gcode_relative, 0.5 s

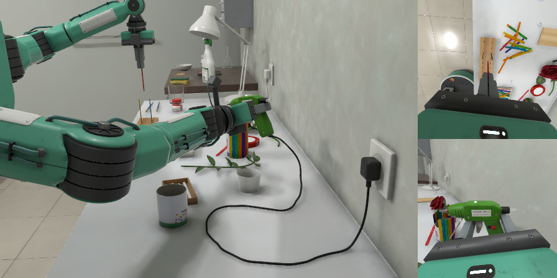R 734 241 182, 68 73 -3, 69 -63 37, 55. L 354 703 251, 1 2 -100, 100 -7 1, 1. Base. Camera 637 -801 438, -3 95 -30, 100 2 -4

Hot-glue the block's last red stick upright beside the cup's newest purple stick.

T1 G91 G1 X0.0 Y0.0 Z0.0 A0.0 B0.0 C0.0 S55.2
T2 G91 G1 X69.9 Y-99.9 Z6.1 A-0.2 B0.3 C-6.8 S0.4
